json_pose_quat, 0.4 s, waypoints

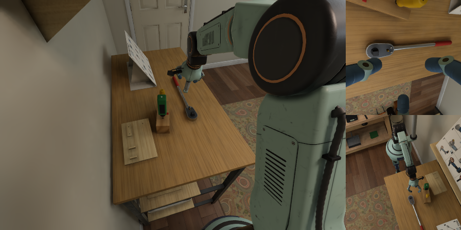R 600 -33 269, 43 -2 -90, 80 -45 39, 65, tips 0 -41 143, 35 20 143, -35 20 143. Base. Head -16 48. Camera 46 189 702, 64 -18 -74, -27 -96 0
{"arm": {"position": [0.600, -0.033, 0.269], "rotation": [0.126, 0.832, 0.508, 0.182], "gripper": 0.065, "thumb": [0.000, -0.041, 0.143], "index": [0.035, 0.020, 0.143], "middle": [-0.035, 0.020, 0.143]}, "base": [0.000, 0.000, 0.000], "head": [-0.271, 0.839]}

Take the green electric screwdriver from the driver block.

{"arm": {"position": [0.590, -0.001, 0.282], "rotation": [0.058, 0.942, 0.248, 0.220], "index": [0.036, 0.021, 0.143], "middle": [-0.036, 0.020, 0.143]}, "base": [-0.001, 0.000, 0.000], "head": [-0.270, 0.831]}
